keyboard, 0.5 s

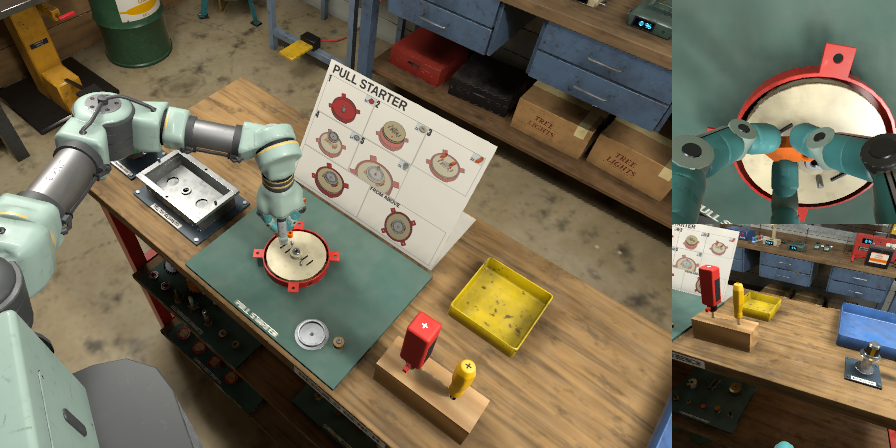R 141 638 -132, 42 12 90, 82 38 -43, 142, tips 0 -82 147, 71 41 147, -71 41 147. L -87 874 673, 0 100 0, 80 0 61, 12, tips 0 13 145, 10 -5 144, -15 -8 146. Base. Camera 950, 2 78 62, 100 -3 0

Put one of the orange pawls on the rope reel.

L> d2 f14 s1 k1 l1 x12 thumb -1 1 0 index 1 0 1
